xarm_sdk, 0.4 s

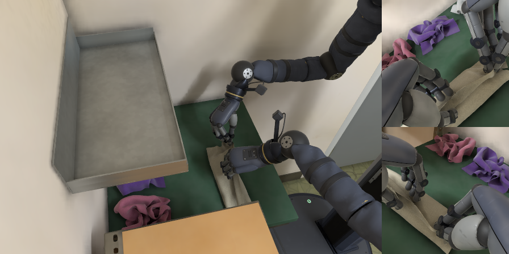R 436 -225 73, -11 39 -91, 96 27 -1, 0, tips 15 44 124, 23 48 125, 7 45 124, -13 47 122, -28 49 109. L 448 -138 58, 4 -20 -98, -95 30 -10, 18, tips 15 -30 124, 21 -63 126, 4 -63 125, -13 -64 122, -27 -66 110. Camera 713 286 818, -18 -62 -76, -96 28 -1
right.set_servo_cartesian([436.3, -225.0, 72.8, -179.7, -24.0, 105.5])
right.set_gripper_position(0)
right.move_thumb(14.8, 44.3, 124.0)
right.move_index(22.6, 48.4, 125.1)
right.move_middle(6.7, 44.7, 124.0)
right.move_ring(-12.6, 46.9, 122.0)
right.move_little(-27.6, 48.7, 109.2)
left.set_servo_cartesian([448.4, -137.7, 58.5, -174.2, -10.2, -108.3])
left.set_gripper_position(160)
left.move_thumb(14.7, -30.2, 124.4)
left.move_index(21.0, -63.2, 125.6)
left.move_middle(3.8, -63.3, 125.5)
left.move_ring(-12.6, -63.9, 122.1)
left.move_little(-27.4, -65.9, 109.5)

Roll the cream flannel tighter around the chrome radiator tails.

right.set_servo_cartesian([436.2, -225.1, 72.8, -179.7, -24.0, 105.5])
right.move_thumb(19.3, 77.6, 105.4)
right.move_index(18.3, 29.3, 116.0)
right.move_middle(5.1, 38.4, 120.2)
right.move_ring(-12.6, 47.6, 122.0)
right.move_little(-27.0, 49.2, 109.3)
left.set_servo_cartesian([448.4, -138.5, 57.1, -174.1, -10.2, -108.3])
left.set_gripper_position(80)
left.move_thumb(15.1, -34.3, 123.9)
left.move_index(21.0, -58.8, 124.3)
left.move_middle(3.8, -58.9, 124.9)
left.move_ring(-12.6, -59.4, 122.0)
left.move_little(-27.4, -61.4, 109.5)
